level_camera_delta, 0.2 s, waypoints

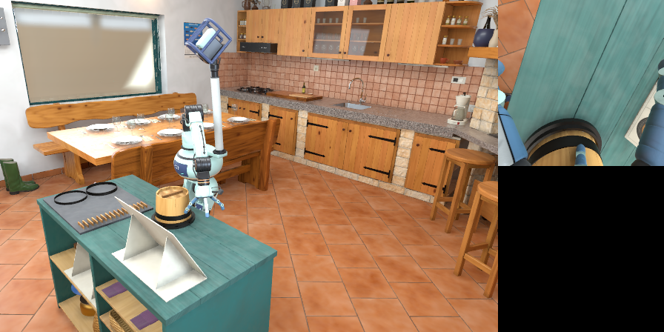R -188 817 1545, 9 95 -29, -75 -13 -65, 142, tips 0 -108 127, 96 55 129, -95 54 129. Base. Camera 897, 1 34 94, 100 -3 0

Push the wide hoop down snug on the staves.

R500410500500500498500t500499499i500500500m500501500 B500500500
